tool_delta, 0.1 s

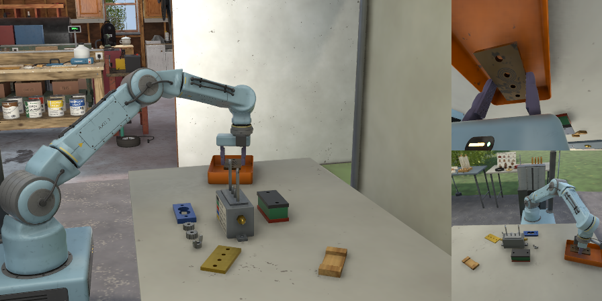R 43 439 1545, -1 100 1, 100 1 -7, 52. Camera 1292, 0 25 97, 100 2 0

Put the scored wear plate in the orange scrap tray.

R500499520500500500490
